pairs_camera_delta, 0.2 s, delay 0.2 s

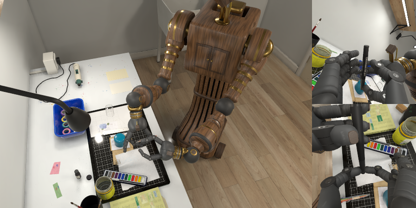R -79 206 1254, 11 97 20, -98 14 -14, 6, tips 0 -15 129, 23 78 145, 0 9 131, -23 78 145. L -60 197 1173, -98 -19 -10, 18 -97 13, 26, tips 0 23 145, 23 -21 147, 0 -21 147, -23 -21 147. Camera 1186, 0 -69 -73

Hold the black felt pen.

R: position x=+0 y=+0 z=+1 grip=-6 thumb thumb_x=+0 thumb_y=+10 thumb_z=-7 index index_x=+0 index_y=+0 index_z=+0 middle middle_x=+0 middle_y=-15 middle_z=-10 ring ring_x=+0 ring_y=+0 ring_z=+0 | L: position x=+0 y=+0 z=-2 rotation rx=+0.0 ry=+0.0 rz=-0.1 grip=-13 thumb thumb_x=+0 thumb_y=-6 thumb_z=+0 index index_x=+0 index_y=+8 index_z=+0 middle middle_x=+0 middle_y=+8 middle_z=+0 ring ring_x=+0 ring_y=+8 ring_z=+0
